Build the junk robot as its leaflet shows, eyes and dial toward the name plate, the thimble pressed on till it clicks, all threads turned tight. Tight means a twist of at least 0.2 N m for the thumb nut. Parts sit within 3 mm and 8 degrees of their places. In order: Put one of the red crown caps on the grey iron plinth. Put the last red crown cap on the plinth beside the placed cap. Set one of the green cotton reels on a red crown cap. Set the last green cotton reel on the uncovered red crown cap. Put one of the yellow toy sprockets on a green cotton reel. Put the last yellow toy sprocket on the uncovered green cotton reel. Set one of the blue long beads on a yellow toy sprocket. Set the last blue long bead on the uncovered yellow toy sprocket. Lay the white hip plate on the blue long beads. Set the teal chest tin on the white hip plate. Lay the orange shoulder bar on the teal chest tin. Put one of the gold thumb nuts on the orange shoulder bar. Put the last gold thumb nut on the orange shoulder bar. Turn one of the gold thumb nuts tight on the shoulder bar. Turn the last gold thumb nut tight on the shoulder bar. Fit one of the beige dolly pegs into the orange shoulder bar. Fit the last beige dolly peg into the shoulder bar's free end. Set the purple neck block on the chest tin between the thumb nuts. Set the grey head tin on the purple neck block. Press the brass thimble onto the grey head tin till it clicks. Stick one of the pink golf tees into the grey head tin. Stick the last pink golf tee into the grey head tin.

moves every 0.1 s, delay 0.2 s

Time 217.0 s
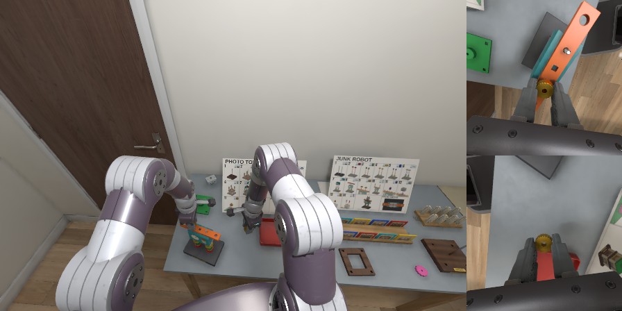C544 R518706352491599496464500593024e528584331 L462688347500600500496500400024e457574308 E483543

L499479489
L500477479
L500489475
L499503477
L499506486
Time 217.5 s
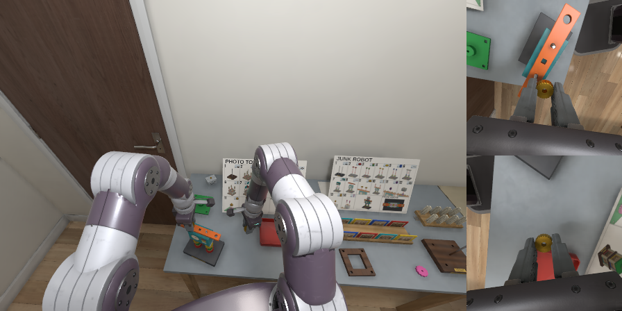C544 R518706352491599496464500593024e528584330 L462681341500600501496501400024e457567303 E483543

hold
hold
hold
L500499503
L501500510
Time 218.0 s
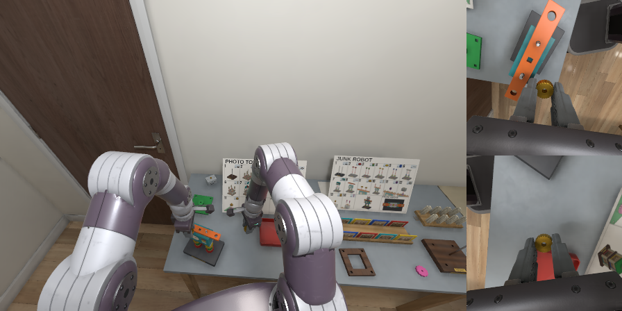C544 R518706352491599496464500593024e528584330 L462683337500600500496500400024e458565302 E483543

L502501515
L502502519
L501505516
L501507511
L500506505
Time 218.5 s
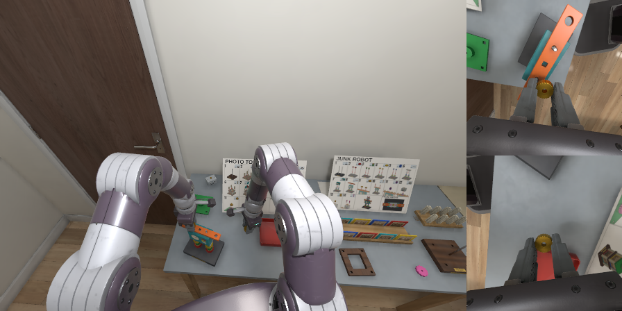C544 R518706352491599496464500593024e528584331 L463684344500600499496499400024e458569305 E483543

L500504501
L500502499
hold
hold
L499500499
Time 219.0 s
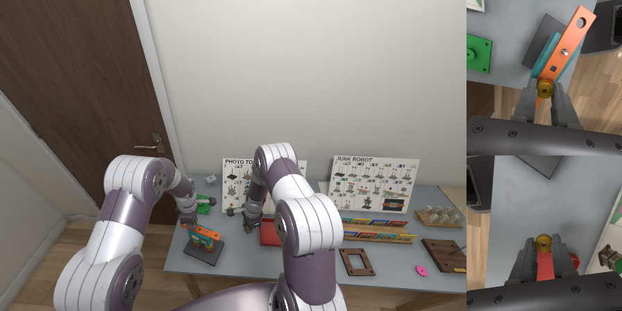C544 R518706352491599496464500593024e528584331 L463687347500600500496500400024e458572307 E483543

hold
hold
L499499499
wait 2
L499501499
L499503499
L499505499
L499504498
